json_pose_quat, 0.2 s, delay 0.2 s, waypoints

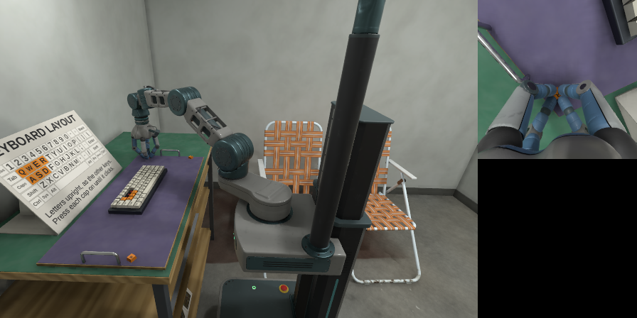R 616 -380 28, 0 0 -100, 97 23 0, 11, tips 0 -16 157, 15 0 157, 0 15 157, -15 0 157. Base. Camera 161 675 529, 1 -90 -43, -100 -2 2
{"arm": {"position": [0.616, -0.380, 0.028], "rotation": [0.001, 0.622, 0.783, -0.001], "gripper": 0.011, "thumb": [0.000, -0.016, 0.157], "index": [0.015, 0.000, 0.157], "middle": [0.000, 0.015, 0.157], "ring": [-0.015, 0.000, 0.157]}, "base": [0.000, 0.000, 0.000]}

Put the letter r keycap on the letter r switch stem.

{"arm": {"position": [0.616, -0.380, 0.039], "gripper": 0.000, "thumb": [0.000, -0.013, 0.157], "index": [0.013, 0.000, 0.156], "middle": [0.000, 0.012, 0.156], "ring": [-0.014, 0.000, 0.156]}}
